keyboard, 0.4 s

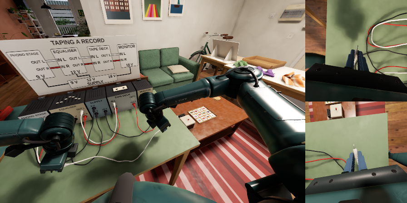R 54 412 320, 34 91 22, 53 1 -85, 11. L -334 408 148, -41 91 -11, -25 1 97, 11. Base. Camera 479, 0 62 79, 100 0 0

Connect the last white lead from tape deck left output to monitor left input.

R> d7 r32 w25 i1 q14 x11 L> d43 r33 w43 e15 x11
